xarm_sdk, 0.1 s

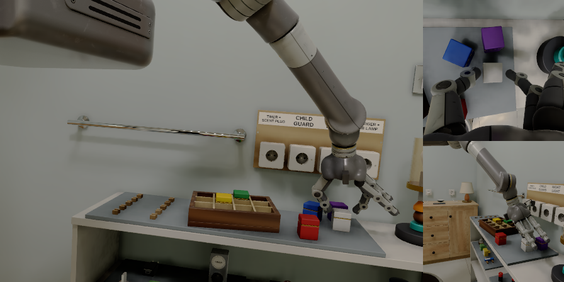R 808 -289 79, 42 -4 -91, 17 -98 12, 53, tips 0 -40 175, 30 122 159, 0 37 178, -30 125 157. Camera -190 -338 323, 90 43 -9, 43 -90 7
arm.set_servo_cartesian([807.7, -289.2, 79.2, 172.2, -23.8, 12.8])
arm.set_gripper_position(298)
arm.move_thumb(0.0, -39.5, 175.5)
arm.move_index(30.3, 122.2, 159.3)
arm.move_middle(0.0, 37.1, 178.0)
arm.move_ring(-30.3, 124.8, 156.8)

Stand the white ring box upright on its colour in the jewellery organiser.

arm.set_servo_cartesian([807.8, -289.2, 75.1, 172.1, -23.9, 12.8])
arm.set_gripper_position(251)
arm.move_thumb(0.0, -35.5, 175.5)
arm.move_index(30.3, 125.1, 156.5)
arm.move_middle(0.0, 32.2, 178.0)
arm.move_ring(-30.3, 124.2, 157.4)
